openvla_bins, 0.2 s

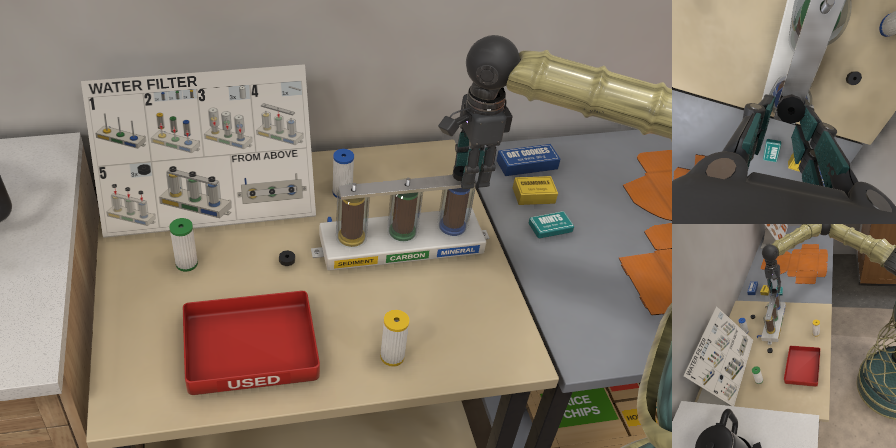R 249 -97 1482, -3 72 69, -19 -68 71, 35. Camera 1132, 2 -72 -70

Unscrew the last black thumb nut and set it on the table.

113 130 126 128 128 128 77
